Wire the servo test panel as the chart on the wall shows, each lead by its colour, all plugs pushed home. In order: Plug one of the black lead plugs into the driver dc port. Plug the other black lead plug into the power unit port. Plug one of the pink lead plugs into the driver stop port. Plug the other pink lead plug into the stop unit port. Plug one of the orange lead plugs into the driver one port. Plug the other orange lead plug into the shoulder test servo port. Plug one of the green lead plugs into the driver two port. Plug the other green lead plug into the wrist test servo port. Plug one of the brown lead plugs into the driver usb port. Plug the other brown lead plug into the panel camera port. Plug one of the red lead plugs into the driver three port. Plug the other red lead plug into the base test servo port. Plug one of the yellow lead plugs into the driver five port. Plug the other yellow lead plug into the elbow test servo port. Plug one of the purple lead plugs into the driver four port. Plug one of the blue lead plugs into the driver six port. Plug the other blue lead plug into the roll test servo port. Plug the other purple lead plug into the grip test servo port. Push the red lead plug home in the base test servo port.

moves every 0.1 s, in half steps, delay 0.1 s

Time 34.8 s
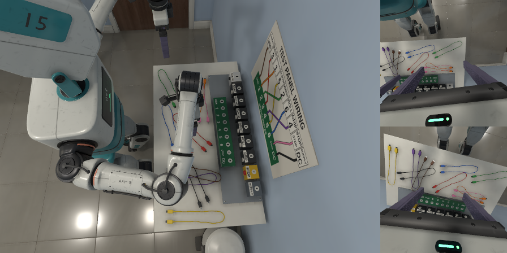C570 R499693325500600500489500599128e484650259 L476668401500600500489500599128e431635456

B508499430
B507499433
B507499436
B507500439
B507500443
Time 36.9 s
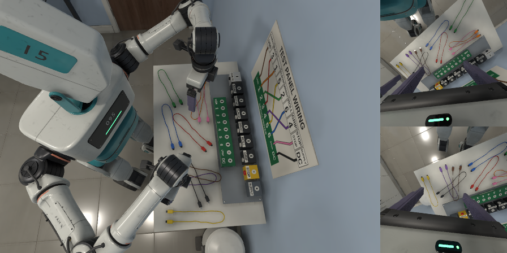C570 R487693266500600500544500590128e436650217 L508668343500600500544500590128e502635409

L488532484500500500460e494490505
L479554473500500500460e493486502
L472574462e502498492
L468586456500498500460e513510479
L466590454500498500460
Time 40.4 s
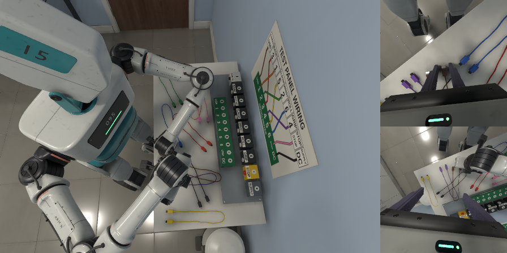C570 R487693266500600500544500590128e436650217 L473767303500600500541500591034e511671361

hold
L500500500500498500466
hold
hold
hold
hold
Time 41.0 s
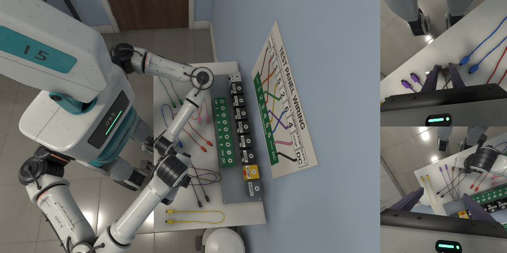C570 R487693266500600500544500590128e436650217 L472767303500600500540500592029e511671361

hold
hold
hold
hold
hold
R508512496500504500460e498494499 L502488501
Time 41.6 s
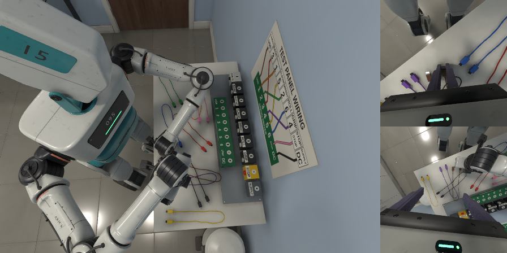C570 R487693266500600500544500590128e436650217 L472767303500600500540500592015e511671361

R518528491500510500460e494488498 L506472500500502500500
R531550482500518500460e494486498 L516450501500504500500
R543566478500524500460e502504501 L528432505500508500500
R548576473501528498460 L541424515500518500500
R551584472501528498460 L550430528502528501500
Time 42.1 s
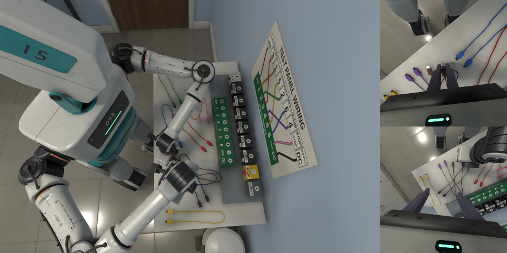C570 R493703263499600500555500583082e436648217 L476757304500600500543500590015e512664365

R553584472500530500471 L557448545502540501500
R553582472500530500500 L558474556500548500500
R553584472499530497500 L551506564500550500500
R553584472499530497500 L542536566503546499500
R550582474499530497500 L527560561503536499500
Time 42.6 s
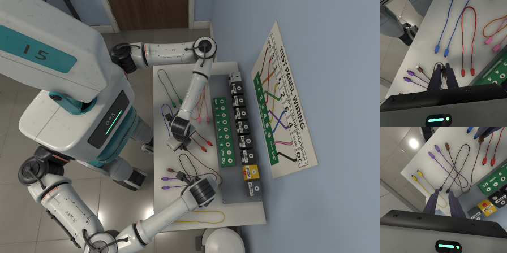C570 R507726255499600500576501565033e441659221 L491746316499600499573501568015e513657385

R548580475501528498500 L517572552501526498500e496528539
R541576477501528498500 L510570537500518500500e497526522
R533570481499526497500 L505562523500510500500
R523552488499520497500 L503542511
R517530493499514497500 L501520504
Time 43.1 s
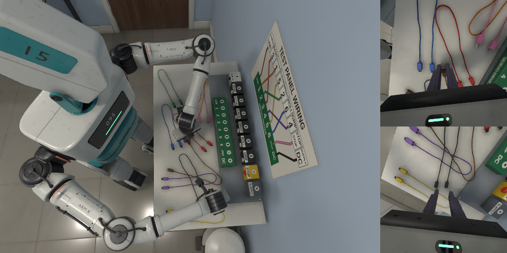C570 R519748249499600500591501542033e448671229 L495764329499600500587500549015e512665394

R508516496 L499508502
hold
hold
hold
hold
L500500500500500500514
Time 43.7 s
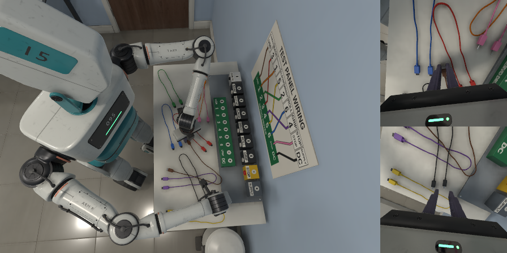C570 R521752248500600500593500537033e449673231 L495767329500600500587500549015e512666395

L500500500500500500509
hold
hold
hold
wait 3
R499510504 L500494500
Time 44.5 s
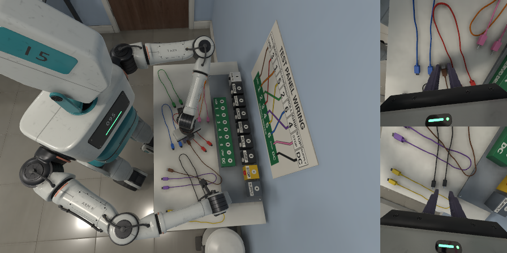C570 R521752248500600500593500537033e449673231 L495767329500600500587500549024e512666395

R500530508500498500500 L500484500
R499548510500496500500 L500472500
R500558508500496500500 L498458499
R498554506 L501454498
R499538502 L500466500
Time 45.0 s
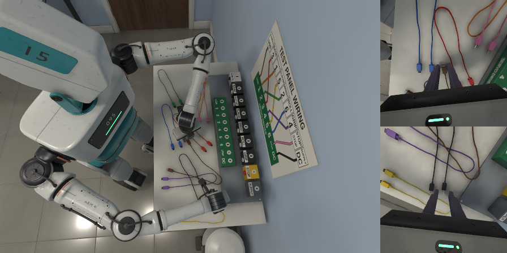C570 R521761249500600500592500539033e449678234 L495761329500600500587500549024e512663396

R500522500 L500480500
hold
hold
L500500500
hold
R500500500500500500467
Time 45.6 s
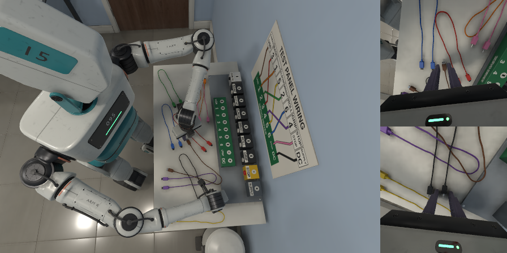C570 R521767250500600500592500539033e449681235 L495756329500600500587500549024e512661397

hold
hold
hold
hold
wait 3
R499488502502500501500 L499496496499488497540
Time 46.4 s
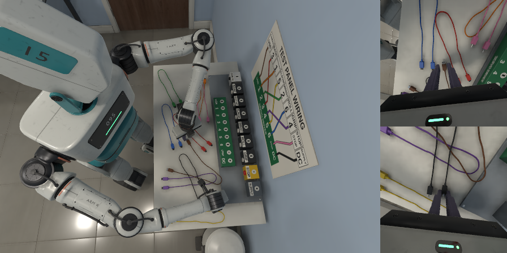C570 R521767250500600500592500539015e449681235 L495756329500600500587500549024e512661397

R499476504506502502500 L501490490495474494540
R496462511516506501500 L501482484494452492540
R494452519530510503500 L500474479493434489533e504488489
R492446527544514505500 L501470475489426488500e503486484
R489448534552516508500 L500470473485420489500
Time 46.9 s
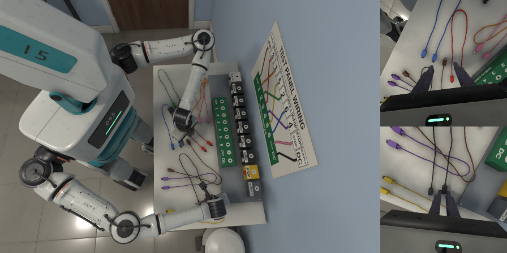C570 R520757253499599517594496533015e448678232 L495751325508600496560498580065e512660396

R486452539554516508500 L500472473482418490500
R484454543555516511500 L500470473482420490500
R481460548555516513500 L501470475480422492500
R479464554555514513500 L502470473477422493500
R478468552554512515500 L501470475475422494500
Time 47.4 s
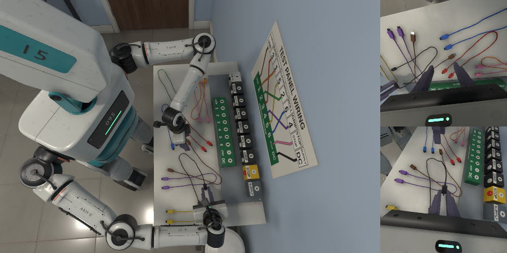C570 R516745265496577563599493514015e444682228 L496743318522597490489512599065e513659391

R479470546550510515500 L500470475472422495500e503502478
R484476537538508512500 L500468473468422496500e501504475
R488484524525504508500 L500468473468424496500e503506471
R495492511511502504500 L502468473465426498500
L502470473463426497500
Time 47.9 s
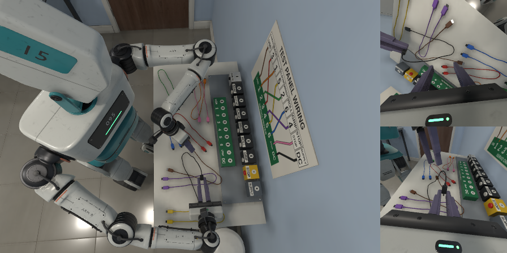C570 R511739274495550586600500506015e442690229 L496734311535592484429537560065e514661384

L500470475461426498500
L500468473460428500500
R500498500 L503474471458430501500
L505480470455432503500e496518467
L508490469453432502500e498500466
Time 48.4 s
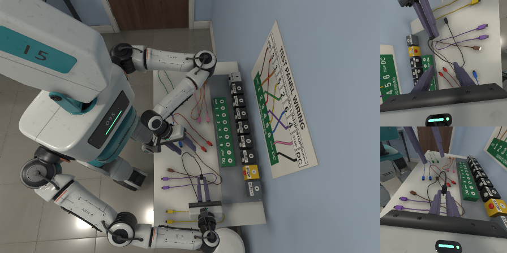C570 R511739275495550586600500505015e442690229 L496726303548585479412546485065e514665375

L511498464451434503500e495492463
L514504462448436505500e494490465
Re498502499 L514504462448438505500e493490462
L514504462446440506500e492492460
Re501494503 L512504462443440507500e490484459
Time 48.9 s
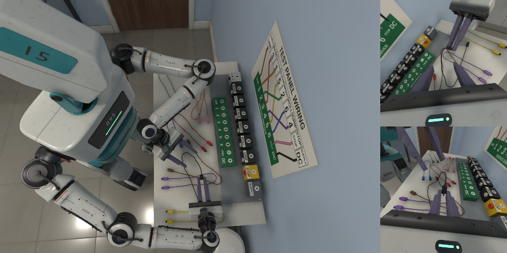C570 R511738275496550587600500505015e442691229 L500726293560576474441519421065e512665365

L512506462443442507500e490486459
R500500500 L514504462441444509500e487488460
L513504464441448509500e491512470
L512502468445452508500e492538479
L508504475458464508500e495540488
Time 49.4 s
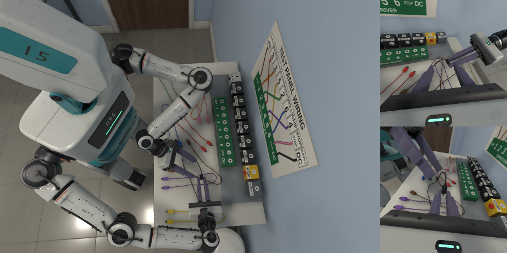C570 R511739275495550586600500505015e442691229 L503727283570565469490467406065e509663354

L505502483471478506500
L502502492485490502500
L501500498
hold
hold
L512510495
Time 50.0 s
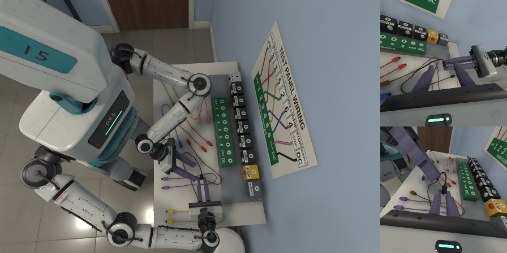C570 R511739275495550586600500505015e442691229 L504728280572561468505450414065e508670352

L524520489
L534528485
L536530484
L529524488
L516514495
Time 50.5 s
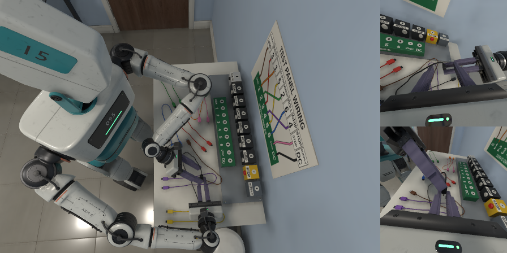C570 R511739275495550586600500505015e442691229 L511733277573561468504450413065e509672354

L507506498
hold
hold
L500500500500500500460
L500500500500500500460
L500500500500500500460
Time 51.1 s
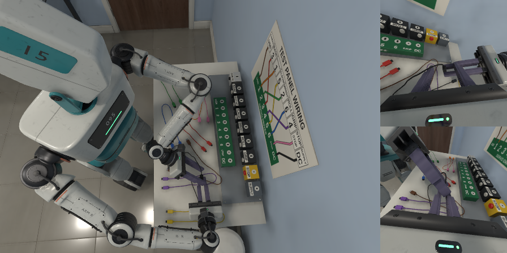C570 R511739275495550586600500505015e442691229 L513735276572561468504450413065e509673354

L500500500500500500460
L500500500500500500465
hold
hold
hold
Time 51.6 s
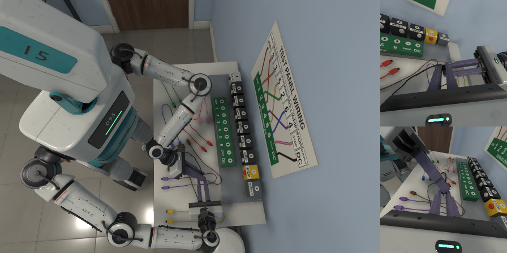C570 R511739275495550586600500506015e442691229 L513735276572561468504450413012e509672354

L500500500
hold
hold
R501498498502500501518
hold
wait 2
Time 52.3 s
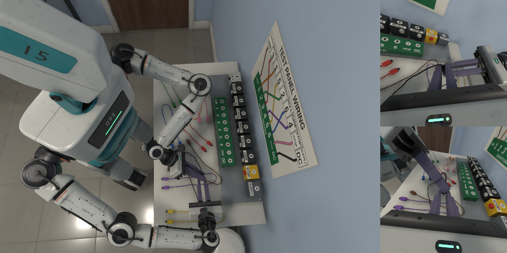C570 R511739275495550586600500505015e442691229 L513735276572561468504450413011e509672354

hold
hold
R499498496
R499492483
R499482470497502503532 L501500503
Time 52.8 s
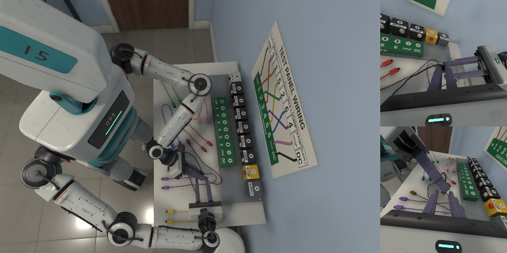C570 R511738274495550587600500505033e442690229 L513735276572561468504450413011e509673354

R495476456491504508500 L506500506503500499500
R485482455483510514500 L517502518508500500500
R472492468474518523500 L531504535515498500500e510478522
R462500480468524530500 L544506547521498500500
R457502484463532532500 L558506562528500498500
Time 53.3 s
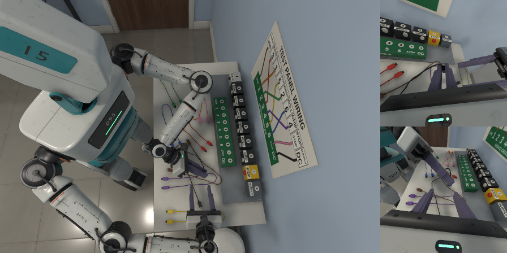C570 R508734264496560580599511496065e437686220 L517736280573563472505455411011e510670357

R452506485458536533500 L565512568534500500500
R450506486456540532500e459456458 L563518560533498502500
R452506487458544529500e468452467 L557528545532498504500
R450504485459546525500 L548536528532500504500
R450504485457546522500 L539536514529502503500
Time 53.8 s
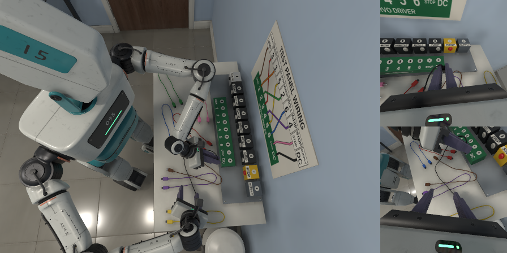C570 R495736260499586552584529454065e424676207 L534740296572569492506483402011e512665365

R450502485459548519500 L527528506520502502500
R450502485460550515500 L516518503512500502500
R453500483459550510500 L506508500
R459500485462546507500 L502502501
R469498490474534504500
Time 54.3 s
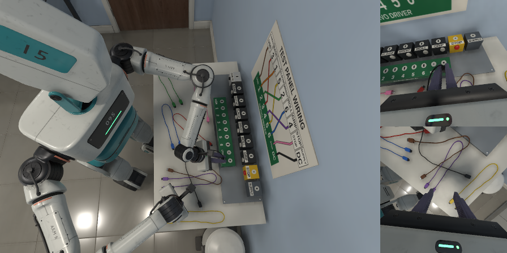C570 R482736256500599514549512414065e420665204 L540747298570571504505500400011e511667361

R481498494485522502500
R491500495493510502500
hold
hold
L513500500
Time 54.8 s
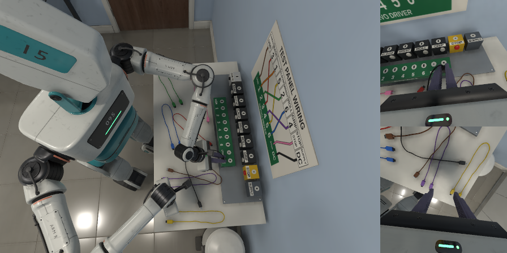C570 R477736254500600500532500405065e421663204 L540747298571571504505500400011e511667361

L527500500
L539502502
L544504501
L535508501
L523510501
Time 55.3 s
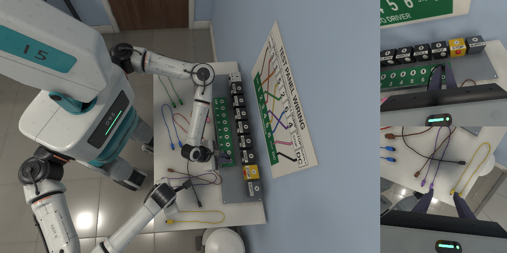C570 R477736254500600500532500405065e421663204 L548747298570571504506500400011e512667363

L510510501
L502510501
L500510500
L500510500
L500512500e499498491
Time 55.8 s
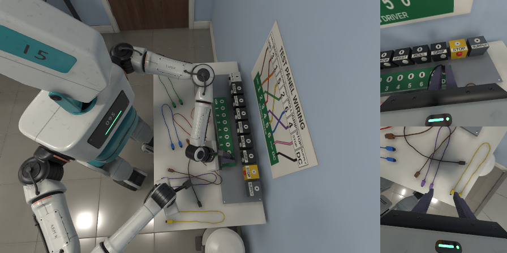C570 R477736254500600500532500405065e421663204 L551750298571571504505500400011e512669363

L500514500e499500491
Re498494499 L498516499e498506493
L498518499e497514495
L498524499
L498528499
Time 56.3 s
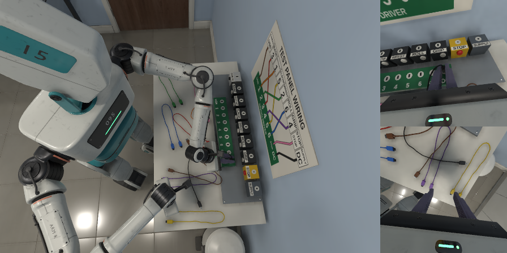C570 R477736254500600500532500405065e421662204 L551752298571570504506500400011e511670361

L498524499
L498524499
R503502499500500500500
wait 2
L498514499
L498506499
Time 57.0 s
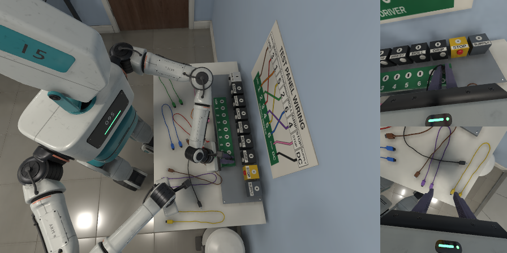C570 R477736254500600500532500405065e421662204 L551753298572569504506500400011e511671361

L498500499
L498498499
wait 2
L498496499500500500515
L498496499500500500513
hold
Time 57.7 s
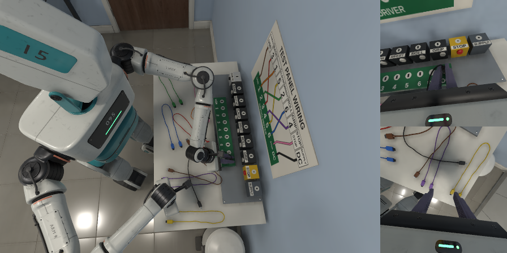C570 R477736254500600500532500405065e421662204 L551753298571571504505500400011e511671362

hold
hold
hold
L497496501
L491488501
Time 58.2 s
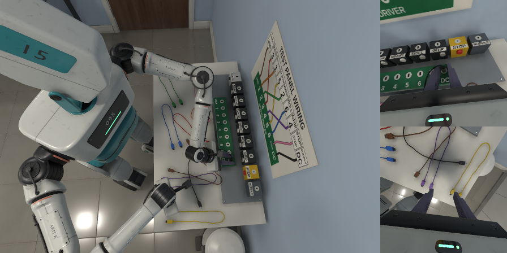C570 R477736254500600500532500405065e421662204 L551753298571571504505500400024e511670362

R507500504500506500468 L479472500
R525502508500518500500 L467456498
R550504514500536500500 L456444499500502500500
R577506522500556500500e529504515 L451434502502504501500e502456507
R596508528500570500500 L448436511501516503540e506450529
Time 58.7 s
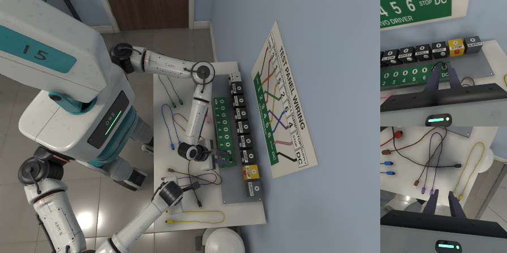C570 R485737256500600500513500401033e426663207 L542742298571571502504500400024e512665363

R604508530497576501500 L446444525501532503540
R603512532498578499500 L449452536501544503540
R596518528499578497500 L450462541500552500540
R583532522499576497500 L456470534500548500536
R566552518499574497500 L467480525500534500500
